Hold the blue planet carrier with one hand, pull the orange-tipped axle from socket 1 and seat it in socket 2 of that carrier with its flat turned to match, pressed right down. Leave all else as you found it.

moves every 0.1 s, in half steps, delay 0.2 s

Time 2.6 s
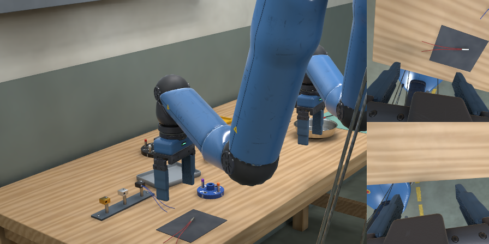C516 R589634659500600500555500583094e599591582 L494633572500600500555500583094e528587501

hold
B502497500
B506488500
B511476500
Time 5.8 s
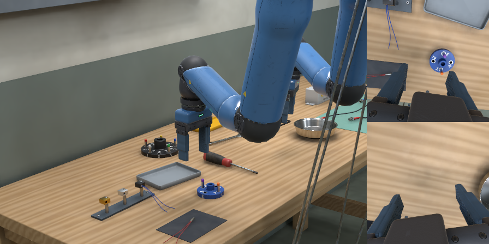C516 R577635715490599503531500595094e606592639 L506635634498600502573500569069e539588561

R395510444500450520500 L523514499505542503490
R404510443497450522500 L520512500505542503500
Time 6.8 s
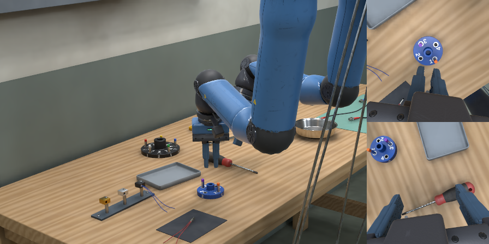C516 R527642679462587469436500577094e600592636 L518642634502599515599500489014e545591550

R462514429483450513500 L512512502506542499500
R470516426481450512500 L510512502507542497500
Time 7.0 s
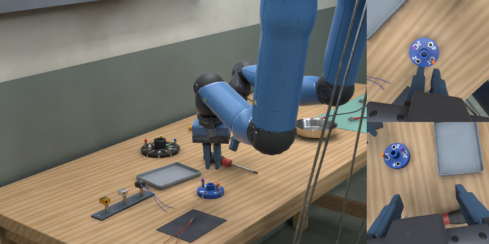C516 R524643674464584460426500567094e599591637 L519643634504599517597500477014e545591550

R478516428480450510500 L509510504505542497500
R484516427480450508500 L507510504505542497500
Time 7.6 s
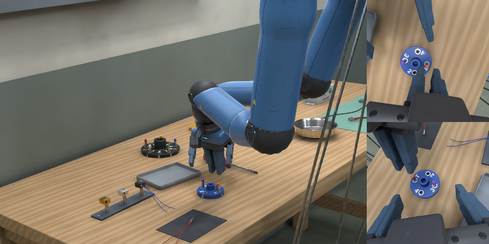C516 R516649648491568427401500513094e583586645 L522647635516597518574500433014e544591551

R503504484496488501500 L500502500502510498500
hold
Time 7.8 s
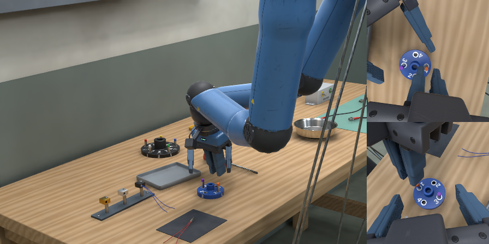C516 R516650644497565424400500504094e581585646 L522648636519597517569500427014e543591552

L502498500
hold
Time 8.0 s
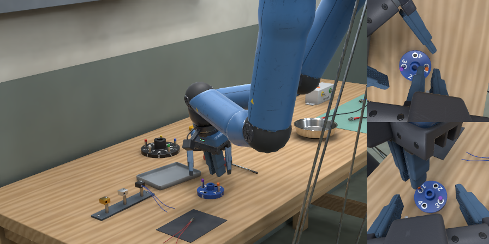C516 R517651643500564423400500501094e579585646 L522648636519597517567500425014e543591552

hold
R499508496 L502504502
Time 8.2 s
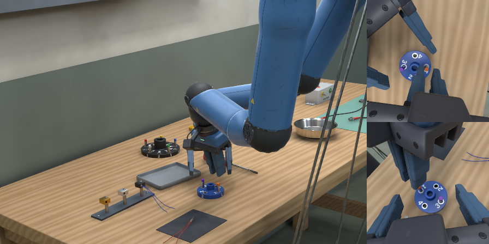C516 R517651643499564423400500501094e579585646 L522648636519597518567500425014e543591552

R498520489 L503510505
R497536483 L505516505
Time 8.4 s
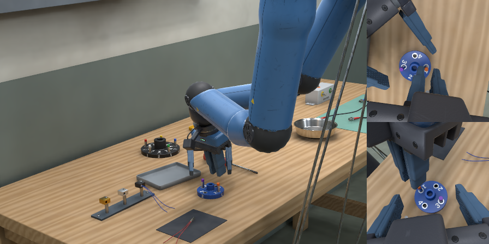C516 R517651643499564423400500501094e579585646 L522648636519597518567500426014e543591552

R498546479500500500489 L505520505498500500500
R500538482 L503518505
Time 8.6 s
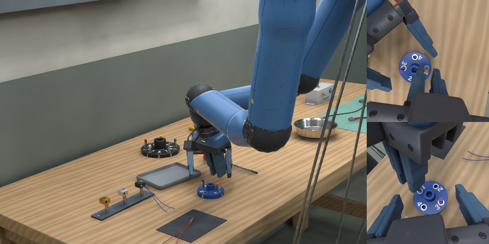C516 R517654642499564423400500501094e578585646 L522649636519597517567500426014e543591553

R500524488500500500466 L502516502
R499510494 L500516498
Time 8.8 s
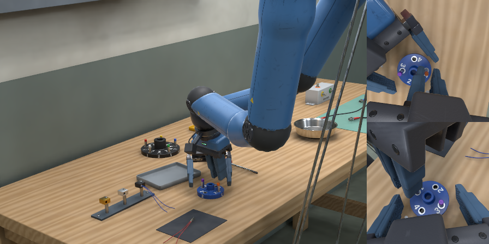C516 R517659639500564423400500501094e576584646 L523652637519597517567499426014e543591553

L500518498
L500514498
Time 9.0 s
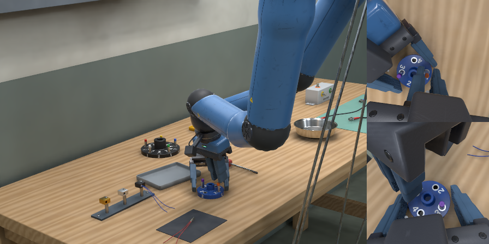C516 R516661638500564423400500501074e575583647 L523654637519597517567499426014e543591554

L500508500
hold
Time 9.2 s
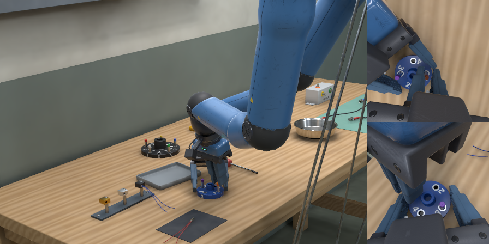C516 R516661638500564423400500501074e575583647 L523656637520597517567499426014e543591554

hold
L500500500500500500486
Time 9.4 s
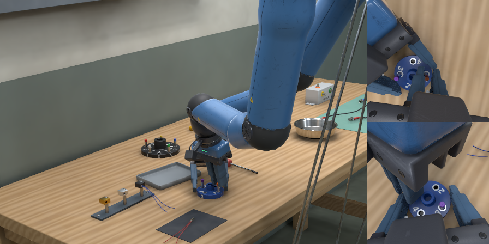C516 R516661638500564423400500501074e575583647 L523656637519597517567499426014e543590554

hold
hold
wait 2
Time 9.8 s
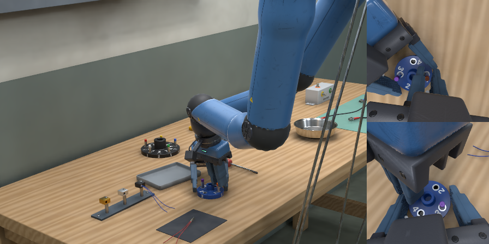C516 R516661638500564423400500501074e575583647 L523656637520597517567499426008e543590554

hold
hold
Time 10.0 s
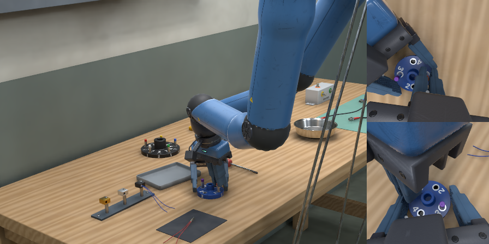C516 R516661638500564423400500501074e575583647 L523656637520597517567499426007e543590554

hold
R500504500 L500494500
R500508500 L500490500
L500484500
L500482500
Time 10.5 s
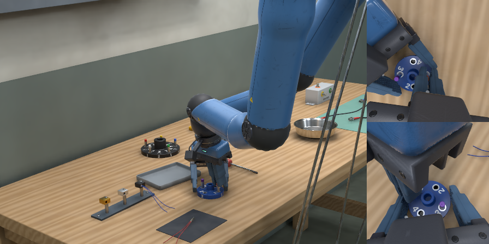C516 R516661638500564423400500501074e574583647 L523656637519597517567499426007e543590554

L500484500
L500488500500498500500
